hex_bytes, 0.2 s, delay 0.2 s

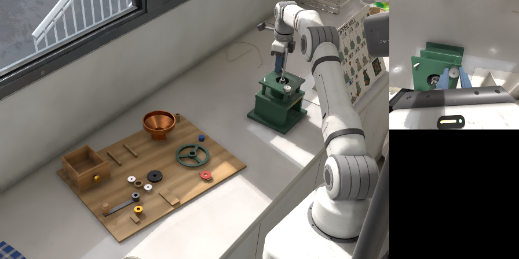R 334 1050 1650, 0 100 -2, 42 2 91, 25. Base. Camera 1233, 1 64 77, 100 -2 0

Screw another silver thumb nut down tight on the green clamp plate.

7FC8038018037F4A44AF6800800800
